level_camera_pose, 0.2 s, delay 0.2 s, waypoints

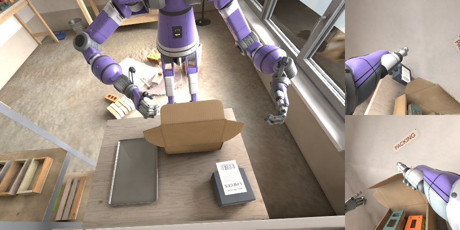R -95 474 390, 94 31 -18, -6 -35 -93, 0, tips 64 96 80, 23 80 105, 5 84 111, -13 79 106. L 274 491 340, -90 25 -36, -40 -12 91, 0, tips 65 -96 79, 23 -81 105, 5 -84 111, -13 -79 106. Base. Camera 690, -9 81 58, 99 10 0
R476618348594531482494465407000t500500500i500500500m500500500r500500500 L568623335410525464460488591000t500500500i500500500m500500500r500500500 B500500500

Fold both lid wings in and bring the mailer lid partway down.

R466618338597514478480488403000t500501498i500500501r500500501 L563623325409517462459484590000
